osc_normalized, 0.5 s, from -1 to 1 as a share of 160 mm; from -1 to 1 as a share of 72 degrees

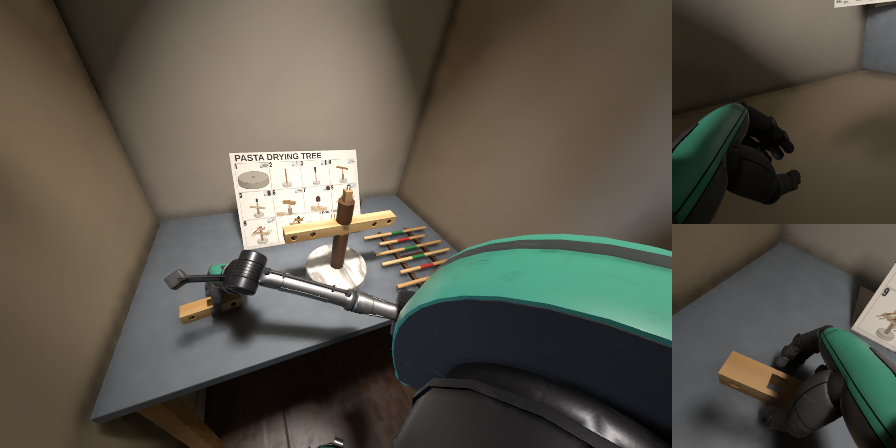R 524 -117 32, 10 33 -94, 96 -29 0, 46, tips 15 16 125, 23 77 125, 6 78 126, -10 40 66, -22 39 60. L 521 17 673, 49 59 -64, -68 72 15, 20, tips 15 -30 125, 21 -64 125, 4 -64 125, -12 -65 122, -28 -67 109. Base. Head -45 31. Camera 127 -64 531, 52 -61 -60, -70 -70 10

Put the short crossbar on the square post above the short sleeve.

[0.001, -0.001, -0.039, 0.000, 0.000, 0.000, 0.25, 0.000, 0.033, -0.001, 0.000, -0.034, 0.000, 0.000, -0.039, 0.001, 0.000, 0.000, 0.000, 0.000, 0.000, 0.000, 0.000, 0.000, 0.000, 0.000, 0.000, 0.000, 0.59, 0.000, 0.000, 0.000, 0.000, 0.000, 0.000, 0.000, 0.000, 0.000, 0.000, 0.000, 0.000, 0.000, 0.000, 0.000, 0.000, 0.000, 0.000, 0.000, 0.000]
